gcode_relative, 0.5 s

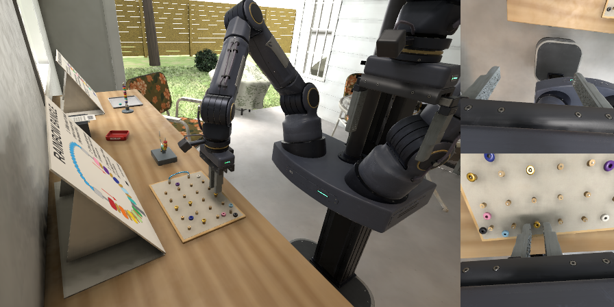R 469 -85 46, 0 0 -100, 0 -100 0, 18. L 341 244 305, 0 0 -100, 0 -100 0, 110. Base. Camera 765 431 466, -49 -74 -47, -85 53 5

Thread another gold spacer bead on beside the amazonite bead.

T1 G91 G1 X0.5 Y-0.3 Z-16.4
